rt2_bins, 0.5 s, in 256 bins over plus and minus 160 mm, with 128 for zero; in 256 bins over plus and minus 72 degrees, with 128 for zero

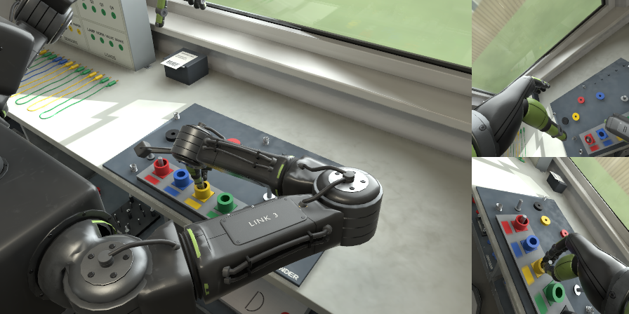R 404 -3 77, 3 3 -100, 82 58 4, 2, tips 15 37 124, 24 52 125, 6 56 125, -10 43 56, -22 42 51. L 490 85 425, 0 0 -100, -100 0 0, 96, tips 15 12 123, 21 -106 124, 4 -106 125, -13 -107 122, -28 -104 102. Base. Camera -62 -485 709, 59 48 -65, 61 -79 -2

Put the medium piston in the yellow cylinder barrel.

0 128 128 123 128 128 128 255 127 126 128 129 129 129 128 129 128 128 128 128 128 128 128 128 128 128 128 128 128 0 128 128 128 128 128 128 128 128 128 128 128 128 128 128 128 128 128 128
